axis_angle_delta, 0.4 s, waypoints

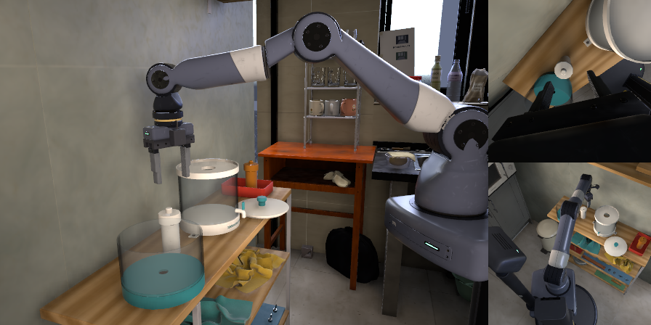R 657 -220 195, 0 0 -100, -87 -50 1, 68. Camera 700 650 424, -24 -94 -23, -97 25 -2

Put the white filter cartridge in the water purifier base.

position: 1.1 1.4 -4.3; rotation: 0.14 -0.09 0.99 3.3
